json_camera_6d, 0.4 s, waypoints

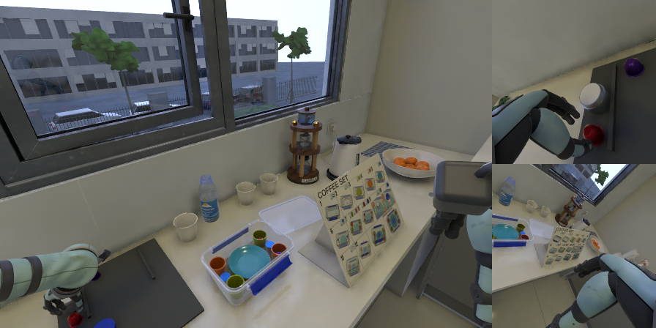R 195 90 211, 5 90 43, 38 -41 83, 81, tips 13 -10 103, 18 89 104, 3 90 105. L -462 380 610, 5 90 43, 100 -3 -6, 35, tips 12 -16 104, 18 -64 105, 4 -63 106. Base. Camera 1394, -5 -90 -43
{"right": {"position": [0.195, 0.090, 0.211], "rotation": [-0.924, -0.115, 0.363, 0.377, -0.413, 0.829], "gripper": 0.081, "thumb": [0.013, -0.010, 0.103], "index": [0.018, 0.089, 0.104], "middle": [0.003, 0.090, 0.105]}, "left": {"position": [-0.462, 0.380, 0.610], "rotation": [0.041, -0.436, 0.899, 0.998, -0.029, -0.060], "gripper": 0.035, "thumb": [0.012, -0.016, 0.104], "index": [0.018, -0.064, 0.105], "middle": [0.004, -0.063, 0.106]}, "base": [0.000, 0.000, 0.000]}

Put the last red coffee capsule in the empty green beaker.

{"right": {"position": [0.195, 0.090, 0.212], "rotation": [-0.925, -0.116, 0.363, 0.377, -0.413, 0.829], "gripper": 0.081, "thumb": [0.013, -0.010, 0.103], "index": [0.018, 0.089, 0.104], "middle": [0.003, 0.090, 0.105]}, "left": {"position": [-0.461, 0.409, 0.621], "rotation": [0.040, -0.431, 0.902, 0.998, -0.024, -0.056], "gripper": 0.036, "thumb": [0.012, -0.015, 0.104], "index": [0.018, -0.064, 0.105], "middle": [0.004, -0.064, 0.106]}, "base": [0.000, 0.000, 0.000]}
